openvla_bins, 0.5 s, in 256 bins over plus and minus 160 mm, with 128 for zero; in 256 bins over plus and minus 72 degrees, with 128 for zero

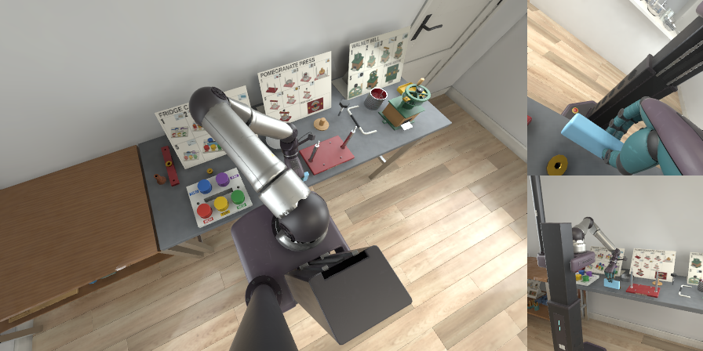R 145 13 901, 0 42 91, 34 85 -39, 15, tips 15 29 125, 24 60 126, 7 59 126, -9 40 60, -21 40 54. Base. Camera 904, 0 -43 -90

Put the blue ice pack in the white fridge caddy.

75 118 87 128 157 190 2 128 128 128 128 128 128 128 128 128 128 129 126 128 129 126 128 128 128
